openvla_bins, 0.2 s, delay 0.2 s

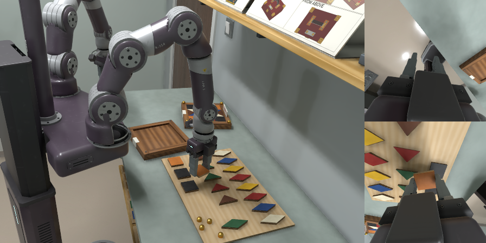R 60 161 1138, -5 88 47, -77 27 -58, 49. L -354 -192 1550, -5 87 49, 82 32 -48, 42. Base. Camera 756, 6 -88 -48

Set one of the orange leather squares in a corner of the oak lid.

115 111 157 130 101 113 117 128 128 128 128 128 128 114 128 128 128
